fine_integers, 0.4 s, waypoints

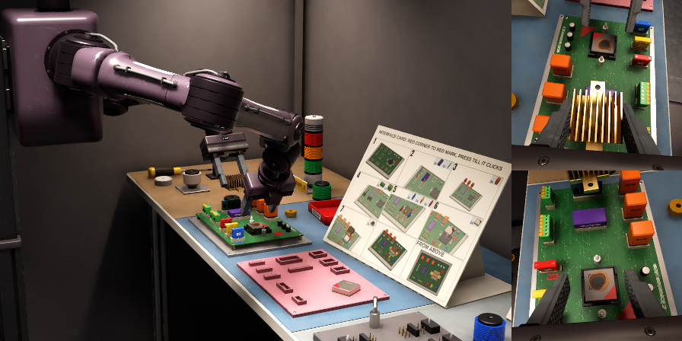R 475 -123 81, -1 63 -78, 100 1 0, 59. L 472 29 109, 5 -64 -77, -100 -8 0, 50. Base. Camera -169 -1740 643, 35 90 -26, 93 -37 0
47546,-12311,8104,-18146,-18357,-6418,5890,47209,2883,10943,18991,-17563,6935,4959,0,0,0

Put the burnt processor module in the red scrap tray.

47681,-11476,4328,-18056,-18472,-6394,5390,47265,2905,10954,18984,-17556,6945,3502,-11,2,1
